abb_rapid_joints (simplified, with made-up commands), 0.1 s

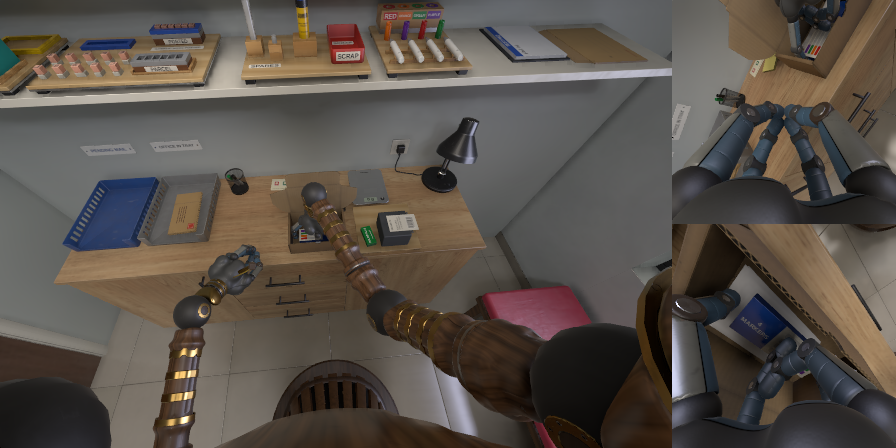R joints -24 24 0 75 -2 -93 -66, 691 18 846, 10 1 -99, 0 100 1, 160, tips 0 -89 179, -25 0 114, -1 91 182, 10 0 161. L joints -19 -30 24 126 37 -42 56, 551 244 969, 81 -29 -50, -37 -92 -7, 7, tips 0 14 179, 13 0 179, 0 -13 180, -13 0 180. Torso joints 521. Base. Head -5 55. Camera 106 -4 1755, 57 -5 -82, -9 -100 0
T_ROB_R: MoveAbsJ [-24.1,23.8,0.3,75.0,-2.3,-93.0,-66.2], v10, fine, tool0;
T_ROB_R: g_MoveTo 159.5;
T_ROB_R: Set_thumb [0.0,-88.6,178.7];
T_ROB_R: Set_index [-24.9,0.2,113.7];
T_ROB_R: Set_middle [-0.7,90.5,181.5];
T_ROB_R: Set_ring [9.9,0.4,160.5];
T_ROB_L: MoveAbsJ [-19.4,-30.2,23.5,126.5,36.6,-42.4,56.4], v10, fine, tool0;
T_ROB_L: g_MoveTo 7.0;
T_ROB_L: Set_thumb [0.0,13.5,179.2];
T_ROB_L: Set_index [12.8,0.2,179.3];
T_ROB_L: Set_middle [-0.1,-13.0,179.5];
T_ROB_L: Set_ring [-12.9,0.2,179.5];
Set_torso [521.5];
Set_base [0.0,0.0,0.0];
Set_head [-5.0,55.0];

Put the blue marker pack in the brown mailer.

T_ROB_R: MoveAbsJ [-24.1,24.1,0.1,76.9,-2.4,-95.3,-66.1], v80, fine, tool0;
T_ROB_R: g_MoveTo 169.6;
T_ROB_R: Set_thumb [0.0,-91.6,178.0];
T_ROB_R: Set_index [-24.8,0.2,113.5];
T_ROB_R: Set_middle [-0.7,96.6,180.1];
T_ROB_R: Set_ring [10.7,0.4,159.6];
T_ROB_L: g_MoveTo 5.4;
T_ROB_L: Set_thumb [0.0,12.5,178.7];
T_ROB_L: Set_index [12.8,0.4,178.8];
T_ROB_L: Set_middle [-0.1,-12.9,178.8];
T_ROB_L: Set_ring [-12.3,0.2,179.3];
Set_base [0.0,-0.1,0.0];
